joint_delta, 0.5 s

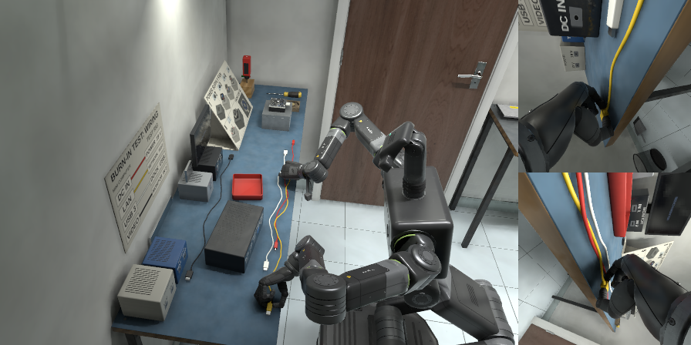R joints 120 62 -126 131 31 -97 60, 464 -388 3, -1 -73 -68, 100 -3 1, 4, tips 18 32 107, 18 59 109, 6 43 75, -10 40 66, -22 39 60. L joints 120 39 -125 128 45 -103 75, 472 281 3, 0 73 -68, -100 1 0, 6, tips 18 -31 106, 18 -60 108, 6 -43 74, -10 -40 66, -21 -39 59. Torso joints 151. Base. Camera 415 1005 1112, 11 -78 -62, -99 -15 2

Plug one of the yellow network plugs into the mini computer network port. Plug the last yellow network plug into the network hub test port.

R500500499500500500500496t502515492i503484491m500500494r500500495l501501496 L500500500500500500500494t501486493i503514492m500500498r500500498l500500497 B500500500
